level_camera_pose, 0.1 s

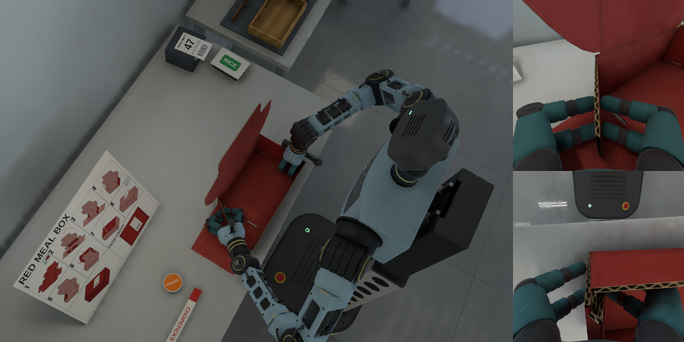R 289 1576 665, -3 100 -5, -51 -6 -86, 22, tips 19 -22 118, 19 16 116, -19 16 119, -19 -18 115. L 58 1571 495, -34 35 88, 93 1 36, 1, tips 19 9 105, 19 -9 104, -19 -7 103, -19 10 104. Base. Camera 1594, 10 92 37, 99 -11 0
R572894416497600495449494414022t500500500i500500500m500500500r500500500 L514893374466535588593501536001t500500500i500500500m500500500r500500500 B500500500

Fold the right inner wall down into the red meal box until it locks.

R572894417498600497449497414018t500501500i500499500m500498500r500504499 L512891370461538584591504541008t500505501i500496501m500494501r500504501
